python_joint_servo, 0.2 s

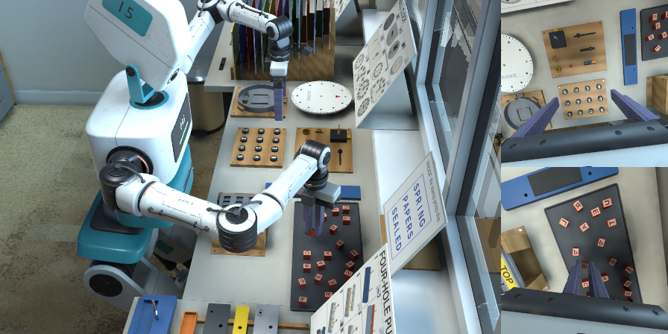R joints 86 24 -85 86 -94 93 -4, 501 -93 812, 1 0 -100, 91 -41 0, 17. L joints 141 65 -125 114 113 -93 44, 380 320 946, 0 0 -100, 0 -100 0, 128. Torso joints 248. Base. Camera 518 -1254 1958, -12 77 -62, 99 12 -5
right.servo_j([1.508, 0.418, -1.488, 1.504, -1.636, 1.620, -0.063])
right.gripper.move(0.017)
left.servo_j([2.457, 1.129, -2.177, 1.996, 1.973, -1.629, 0.769])
left.gripper.move(0.128)
torso.move(0.248)
base.move(0.000, 0.000, 0.000)

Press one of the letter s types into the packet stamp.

right.servo_j([1.541, 0.432, -1.466, 1.547, -1.601, 1.661, -0.064])
right.gripper.move(0.000)
